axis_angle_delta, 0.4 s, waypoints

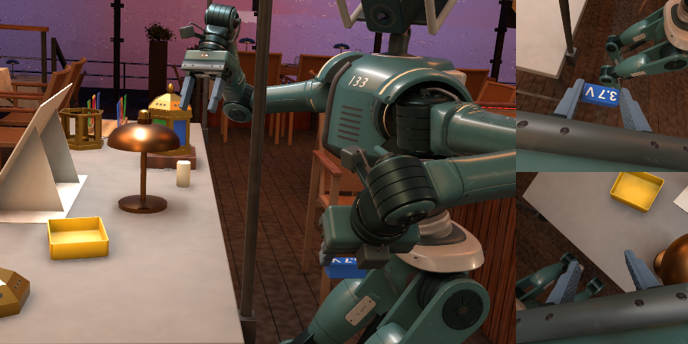R 415 -132 283, 23 41 -88, 80 -60 -7, 64. L 232 455 172, 1 -75 -66, -100 -3 1, 51. Base. Camera 477 1239 485, -14 -96 -24, -99 13 6

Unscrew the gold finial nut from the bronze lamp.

right position: 1.2 -1.2 1.5; rotation: -0.79 0.53 -0.31 27.1
left position: 0.0 0.0 0.0; rotation: 0.15 -0.63 0.76 0.2; gripper: 4.1
base: 0.0 0.0 0.0
